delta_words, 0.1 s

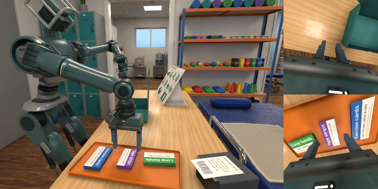R -55 324 525, 0 100 0, -98 0 22, 76. L -97 245 1175, 26 97 -2, -8 0 -100, 30. Base. Camera 386, 0 25 97, 100 1 0

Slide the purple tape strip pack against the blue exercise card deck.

R right 1 down 27 near 1 ccw 1 close 3 L right 0 B500500500
